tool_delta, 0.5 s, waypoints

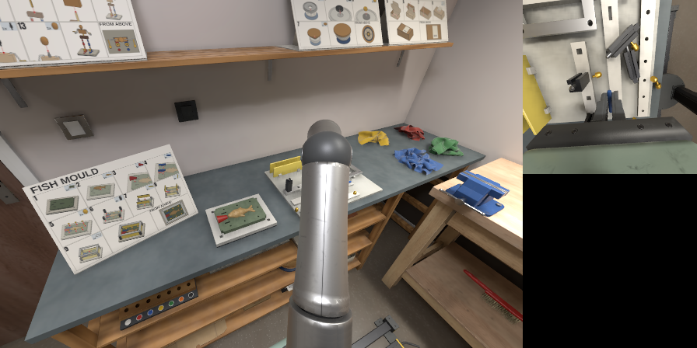R 219 561 688, 1 100 1, 41 0 -91, 7. Base. Camera 1511, 0 60 80, 100 0 0

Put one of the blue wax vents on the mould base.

R303484496500500500494
